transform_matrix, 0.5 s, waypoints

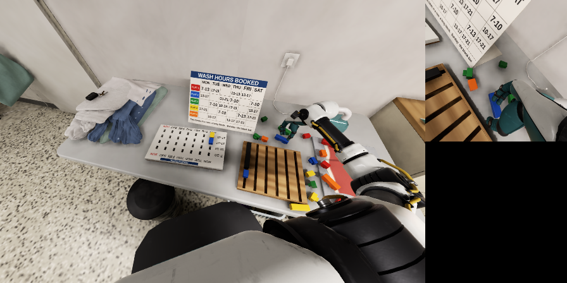R 412 -544 830, -24 14 -96, 96 -13 -26, 34, tips 16 22 124, 23 72 125, 6 71 125, -10 40 66, -21 39 59. Base. Head -17 52. Camera 85 -28 1419, 55 -18 -81, -30 -95 1
matrix: 0.157 0.957 -0.244 0.412 0.983 -0.126 0.137 -0.544 0.100 -0.261 -0.960 0.830; gripper: 0.034; thumb: 0.016 0.022 0.124; index: 0.023 0.072 0.125; middle: 0.006 0.071 0.125; ring: -0.010 0.040 0.066; little: -0.021 0.039 0.059
base: 0.000 0.000 0.000
head: -0.302 0.901

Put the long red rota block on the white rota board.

matrix: 0.609 0.789 -0.087 0.345 0.793 -0.604 0.075 -0.730 0.007 -0.115 -0.993 0.827; thumb: 0.015 0.023 0.124; index: 0.024 0.072 0.125; middle: 0.006 0.072 0.126
head: -0.300 0.899
